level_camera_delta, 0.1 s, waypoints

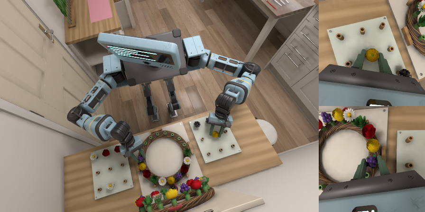R -183 848 95, 31 81 -49, -85 0 -52, 32. L 227 863 218, -13 82 -55, -97 0 24, 36. Base. Camera 910, -9 90 42, 100 10 0

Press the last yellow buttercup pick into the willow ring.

R501502500502500501515 L500500500501500500464 B500500500
